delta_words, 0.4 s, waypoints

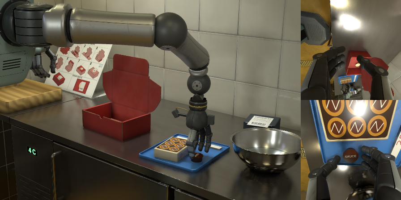R 158 590 1431, 0 100 0, 48 0 88, 53, tips 0 -36 145, 23 34 146, 0 35 146, -23 35 147. L -419 408 1824, 28 96 4, 57 -20 80, 29, tips 0 24 145, 23 -22 147, 0 -23 146, -23 -23 146. Base. Camera 632, 0 28 96, 100 0 0

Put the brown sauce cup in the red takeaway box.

R down 19 tipaway 0 close 1t500500500i500500500r500500499 L tipaway 0 open 1t500500500i500500500m500500500r500500500 B500500500
